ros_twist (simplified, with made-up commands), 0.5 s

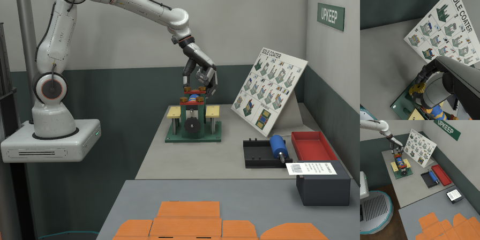R 580 187 121, -23 -31 -92, 94 16 -29, 32, tips 23 38 176, 33 85 176, 9 98 178, -14 58 81, -31 59 73. Base. Camera 669 -1569 532, -9 96 -28, 100 8 -5

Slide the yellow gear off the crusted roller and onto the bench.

twist: {linear: {x: 0.096, y: 0.101, z: -0.107}, angular: {x: -0.01, y: -0.36, z: 0.01}}
gripper: {position: 0.016}
thumb: {thumb_x: -0.001, thumb_y: 0.003, thumb_z: 0.000}
index: {index_x: 0.000, index_y: -0.004, index_z: 0.000}
middle: {middle_x: 0.000, middle_y: -0.004, middle_z: -0.001}
ring: {ring_x: 0.001, ring_y: 0.003, ring_z: -0.002}
little: {little_x: -0.001, little_y: 0.002, little_z: -0.003}
cmd_vel: {linear: {x: 0.000, y: 0.000}, angular: {z: 0.000}}
